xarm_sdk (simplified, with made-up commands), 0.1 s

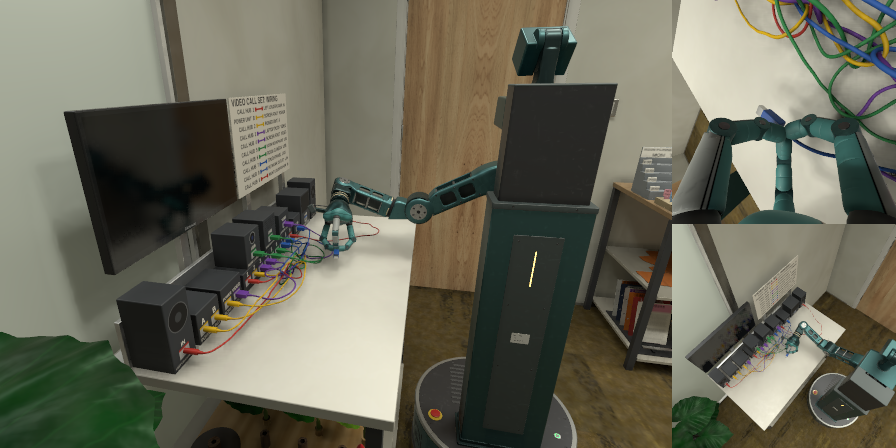R -109 532 56, -59 -7 -80, 79 10 -60, 1, tips 0 -6 134, 8 5 137, -9 5 137. Base. Camera -1127 286 535, 91 22 -35, 23 -97 -1
arm.set_servo_cartesian([-109.3, 532.5, 56.0, -143.3, -0.4, 97.0])
arm.set_gripper_position(3)
arm.move_thumb(0.0, -6.0, 133.9)
arm.move_index(8.3, 4.8, 136.8)
arm.move_middle(-8.8, 5.1, 136.7)
base.move(0.0, 0.0, 0.0)

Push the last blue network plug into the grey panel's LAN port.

arm.set_servo_cartesian([-71.4, 528.8, 70.8, -143.3, -0.4, 91.5])
arm.set_gripper_position(0)
arm.move_thumb(0.0, 2.8, 127.5)
arm.move_index(-9.7, -5.2, 120.5)
arm.move_middle(9.1, -4.9, 120.4)
base.move(-0.2, 0.0, 0.0)
